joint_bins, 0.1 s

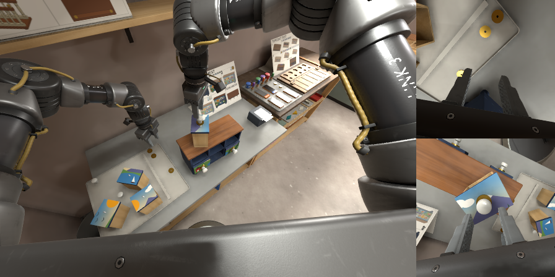R joints 118 -4 -116 83 -65 31 -71, 535 1 414, 0 0 -100, -93 37 0, 40. L joints 94 21 -129 80 -53 10 -144, 580 245 182, 0 -1 -100, 91 -42 0, 43. Torso joints 909. Base. Camera 124 -3 795, 59 -5 -81, -8 -100 0

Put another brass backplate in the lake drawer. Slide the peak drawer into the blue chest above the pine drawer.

126 128 131 127 124 126 127 93 117 128 126 113 134 129 129 100 128 128 128 128
